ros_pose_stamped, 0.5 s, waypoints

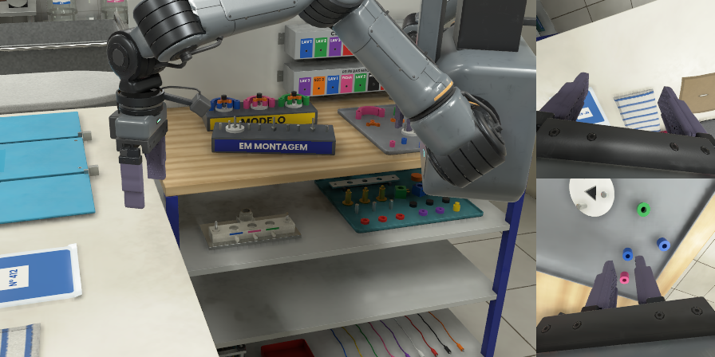R 102 -619 62, 1 0 -100, -86 51 -1, 27. L 528 415 305, 0 0 -100, 0 100 0, 94. Base. Camera 190 1344 770, 14 -90 -42, -99 -17 2
right_pose: {position: {x: 0.1016, y: -0.6195, z: 0.0617}, orientation: {x: -0.494, y: 0.870, z: -0.002, w: 0.002}}
right_gripper: {position: 0.0268}
left_pose: {position: {x: 0.5283, y: 0.4145, z: 0.3054}, orientation: {x: 0.000, y: -1.000, z: 0.000, w: 0.000}}
left_gripper: {position: 0.0940}
base: {forward: 0.0000, left: 0.0000, turn_left: 0.000}

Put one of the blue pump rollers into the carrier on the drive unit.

right_pose: {position: {x: 0.0953, y: -0.6209, z: 0.0556}, orientation: {x: -0.494, y: 0.870, z: -0.002, w: 0.001}}
left_pose: {position: {x: 0.5288, y: 0.4144, z: 0.3056}, orientation: {x: 0.000, y: -1.000, z: 0.000, w: 0.000}}
base: {forward: 0.0001, left: 0.0000, turn_left: 0.000}
